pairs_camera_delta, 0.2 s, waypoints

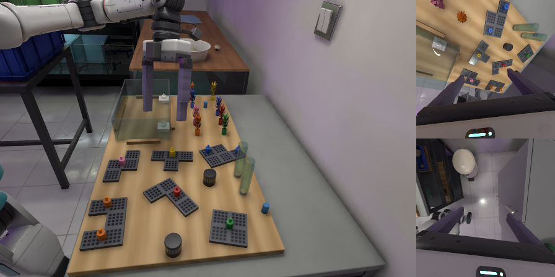R -113 321 -20, -6 80 59, -8 59 -81, 128. L -113 -69 609, -9 96 26, 73 24 -64, 128. Base. Camera 486, 6 -80 -59

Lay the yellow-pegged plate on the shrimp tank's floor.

R: position x=+0 y=+0 z=+0 | L: position x=+12 y=+6 z=-9 rotation rx=+0.3 ry=+0.1 rz=-0.1 | base forward=+0 left=+0 turn_left=+0.0
